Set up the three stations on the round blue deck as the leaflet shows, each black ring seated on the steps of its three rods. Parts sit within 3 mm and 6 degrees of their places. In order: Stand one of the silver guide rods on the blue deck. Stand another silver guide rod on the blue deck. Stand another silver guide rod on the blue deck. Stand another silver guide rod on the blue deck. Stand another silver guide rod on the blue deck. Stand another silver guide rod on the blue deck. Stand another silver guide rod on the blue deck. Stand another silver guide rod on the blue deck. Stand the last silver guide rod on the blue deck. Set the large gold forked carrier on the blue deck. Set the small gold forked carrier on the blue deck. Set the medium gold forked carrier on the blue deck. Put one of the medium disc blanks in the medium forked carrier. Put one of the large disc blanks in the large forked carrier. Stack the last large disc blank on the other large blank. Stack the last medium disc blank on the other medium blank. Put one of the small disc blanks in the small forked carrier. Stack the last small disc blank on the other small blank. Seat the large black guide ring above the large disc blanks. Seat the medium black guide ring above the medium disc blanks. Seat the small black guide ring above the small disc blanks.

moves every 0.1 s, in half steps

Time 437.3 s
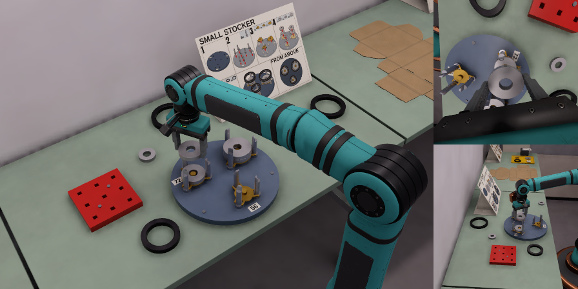C544 R475738493500600500409500542071

R501538496
R501520499
R501510499
hold
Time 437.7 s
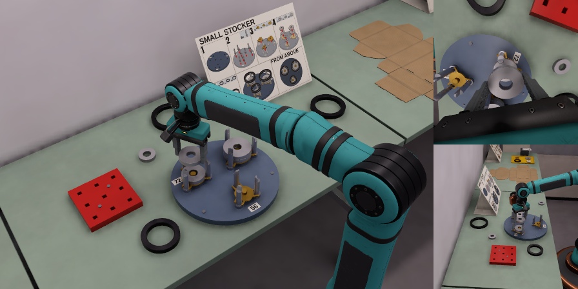C544 R474742493500600500409500542071

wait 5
R504496499
R506496500
hold
hold
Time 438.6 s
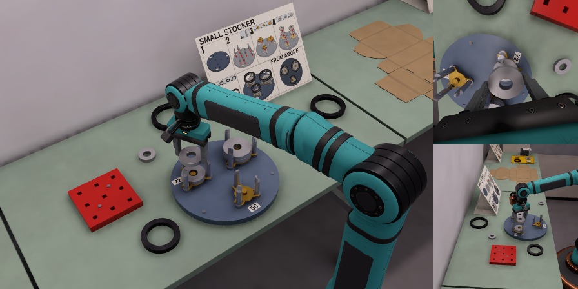C544 R475742493500600500409500542071

hold
hold
R501506499
R501518499
R501532499
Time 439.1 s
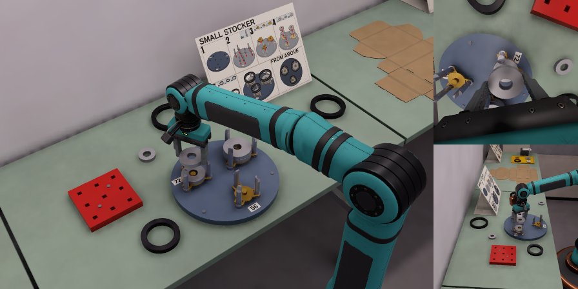C544 R475744493500600500409500542071

R501540499
R501552499
R501560499
R501556499
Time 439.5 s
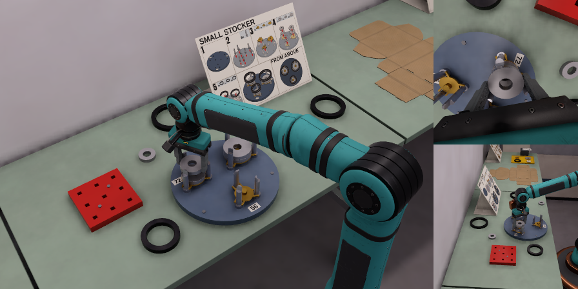C544 R475753493500600500409500542071

R503544497
R503526500
R504514499
R503506500
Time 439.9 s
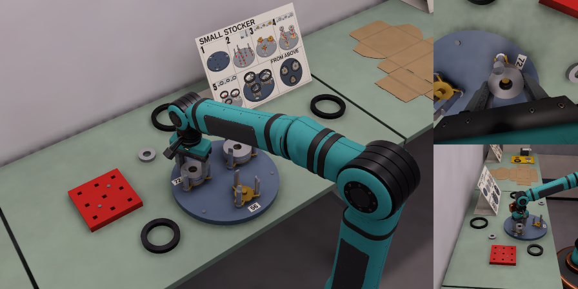C544 R475758493500600500409500542071

R501502499
hold
hold
R501498499500500500514
R501498499500500500507
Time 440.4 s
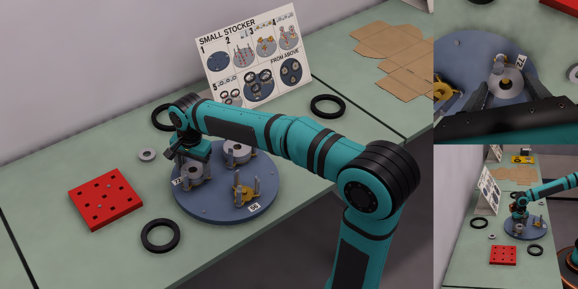C544 R475758493500600500409500542085

hold
hold
R501484499
R501460499
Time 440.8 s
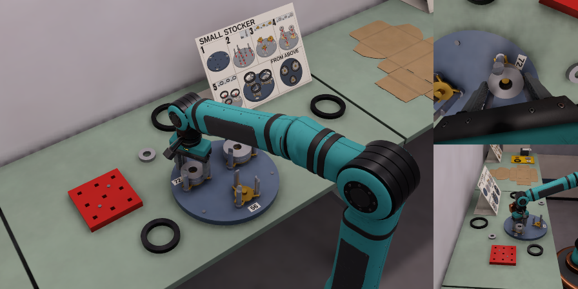C544 R475757493500600500409500542078

R480434500
R445414505
R401420518
R366446534
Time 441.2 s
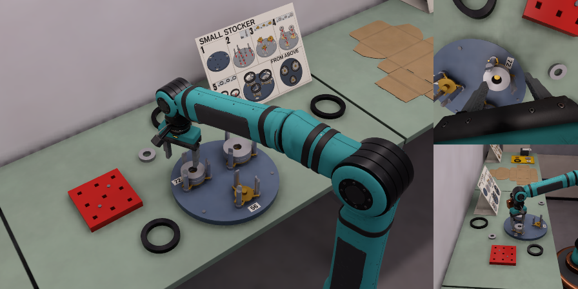C544 R465745494500600500409500542078

R351474560
R352492590
R374508617
R401528635
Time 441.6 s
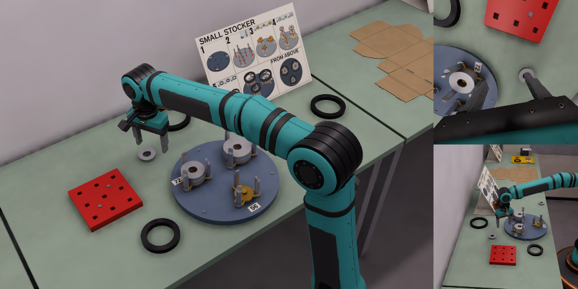C544 R443744508501600500409501542078

R433556622
R460584589
R481592551
R493580521
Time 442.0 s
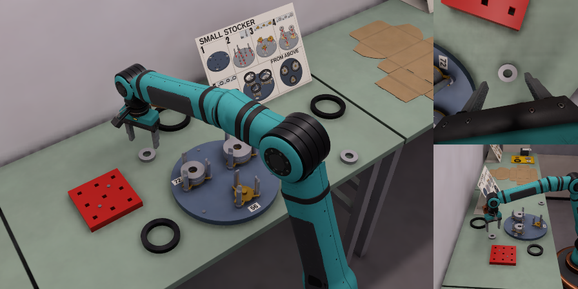C544 R436757522500600500409500542078

R500558508
R501536501
R503518500
R501506499
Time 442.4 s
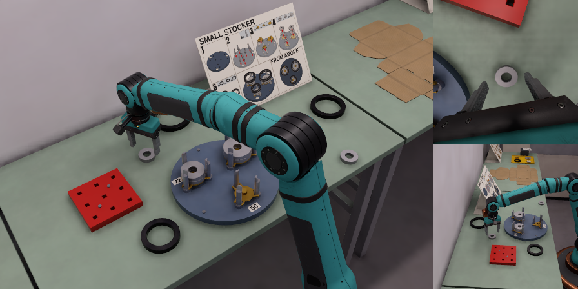C544 R436763523500600500409500542078

hold
hold
hold
R501516499
R501534499
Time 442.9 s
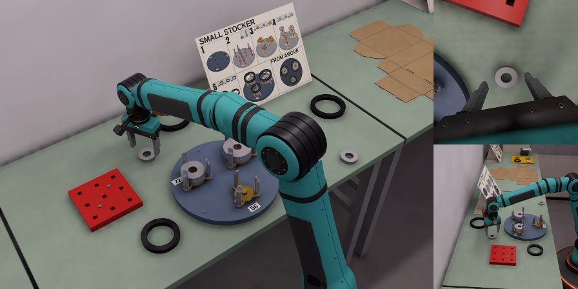C544 R435764523500600500409500542078

R500544500
R501540499
R503526500
R503516500
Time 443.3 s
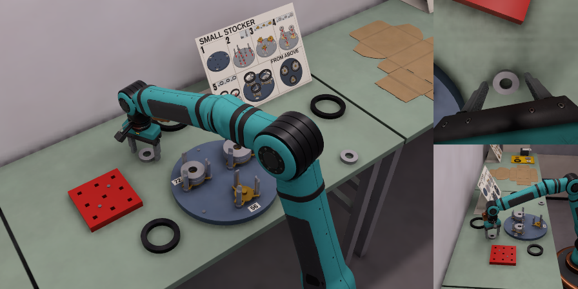C544 R435770523500600500409500542078

R503508500
R501502499500500500460
R501500499500500500460
R501498499500500500460
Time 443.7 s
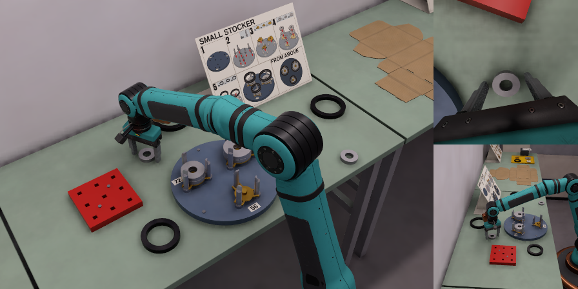C544 R435772523500600500409500542078

hold
hold
hold
R501496499500500500460
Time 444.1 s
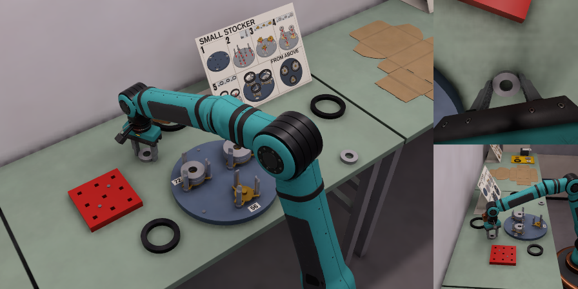C544 R435772523500600500409500542055

R501496499500500500490
R501496499500500500490
R501496499500500500490
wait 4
R503474500
R504448499
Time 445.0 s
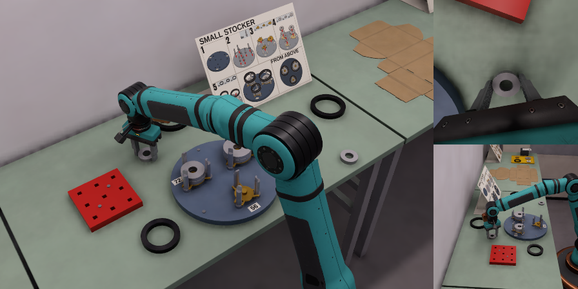C544 R435770523500600500409500542055

R508406494
R517372489
R537352477
R558348464
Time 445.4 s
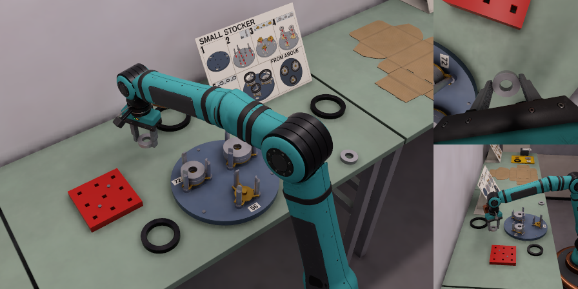C544 R438752521500600500409500542055

R583362447
R606380433
R624408420
R637434413
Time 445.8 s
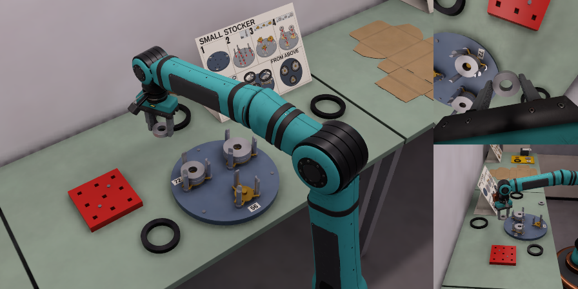C544 R455734511500600500409500542055

R644458408
R649474406
R652486406
R652494403
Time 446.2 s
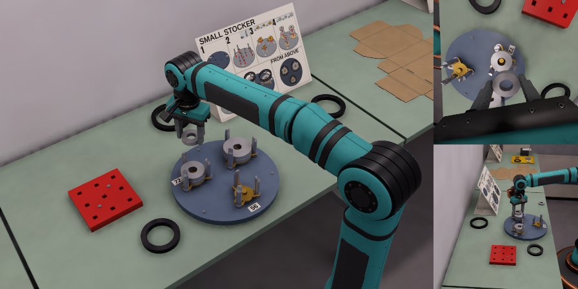C544 R478730496500600500409500542055

R651498404
R651500404
R651502404
R642508410
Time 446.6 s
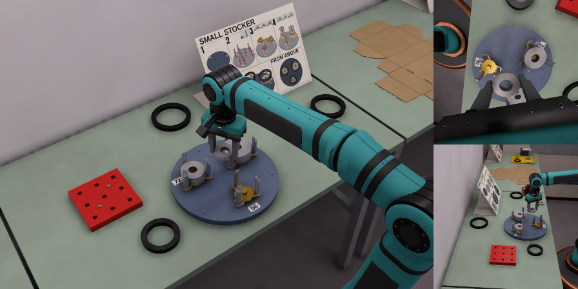C544 R501730482500600500409500542055

R606534433
R563558459
R528566483
R511556491
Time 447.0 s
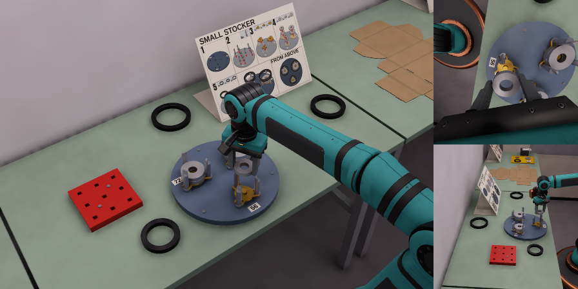C544 R512738475500600500409500542055

R504536496
R503520497
hold
hold
